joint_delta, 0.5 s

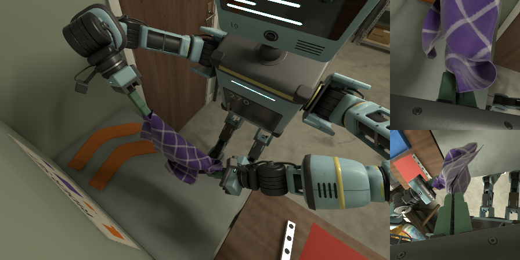R joints 138 46 -83 87 -49 92 61, 490 -182 1228, -5 54 -84, -19 -83 -52, 2. L joints 148 36 -134 121 -29 10 -54, 446 28 1020, 14 -78 -61, -99 -15 -3, 2. Torso joints 430. Base. Camera 694 129 1617, -48 -34 -81, -59 81 2

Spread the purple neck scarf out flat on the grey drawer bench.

R363641565643450330139498 L638470554387429838666498 B500500500
